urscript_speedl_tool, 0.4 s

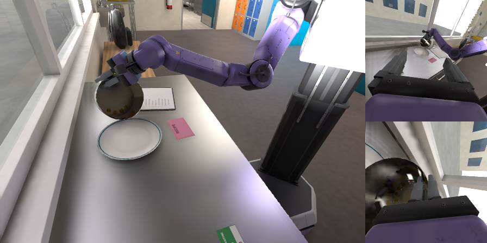R -249 285 574, -85 52 7, -52 -85 7, 14. L 424 142 217, -89 7 45, 45 -5 89, 94. Camera 1257, 3 60 80, 100 -5 0

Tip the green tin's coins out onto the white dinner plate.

speedl(in_tool([0.011, -0.016, -0.002, -0.17, -0.14, -0.23]), a=5) # right
rq_move(255) # right
speedl(in_tool([0.000, 0.000, 0.000, 0.00, 0.00, 0.00]), a=5) # left
rq_move(0) # left
